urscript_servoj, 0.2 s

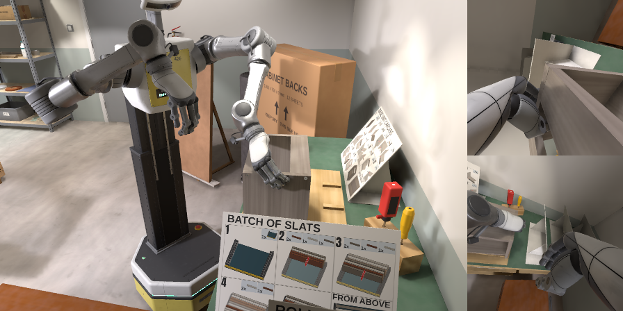R joints 67 65 -35 109 78 -95 44, 654 -292 1185, -17 0 -98, 97 17 -17, 24, tips 15 30 134, 24 70 136, 7 71 135, -12 72 131. L joints 105 17 -123 76 41 -37 58, 814 -78 991, 54 39 -74, -59 81 0, 17, tips 16 -35 134, 24 -68 135, 5 -68 135, -11 -67 132. Torso joints 862. Base. Camera 1364 -731 1509, -67 58 -45, 67 75 -3
servoj([1.1766, 1.1367, -0.6168, 1.8948, 1.3667, -1.6612, 0.7600]) # right
rq_move(196) # right
set_thumb([0.015, 0.030, 0.134]) # right
set_index([0.024, 0.070, 0.136]) # right
set_middle([0.007, 0.071, 0.135]) # right
set_ring([-0.012, 0.072, 0.131]) # right
servoj([1.8248, 0.2971, -2.1512, 1.3271, 0.7131, -0.6470, 1.0196]) # left
rq_move(213) # left
set_thumb([0.016, -0.035, 0.134]) # left
set_index([0.024, -0.068, 0.135]) # left
set_middle([0.005, -0.068, 0.135]) # left
set_ring([-0.011, -0.067, 0.132]) # left
set_torso([0.862])
set_base([0.000, 0.000, 0.0000])

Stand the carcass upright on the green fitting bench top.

rq_move(197) # right
set_thumb([0.016, 0.030, 0.134]) # right
set_middle([0.007, 0.070, 0.135]) # right
set_ring([-0.012, 0.071, 0.131]) # right
rq_move(164) # left
set_thumb([0.014, -0.022, 0.133]) # left
set_index([0.024, -0.079, 0.135]) # left
set_middle([0.006, -0.079, 0.135]) # left
set_ring([-0.011, -0.077, 0.132]) # left
set_base([0.000, 0.000, 0.0001])
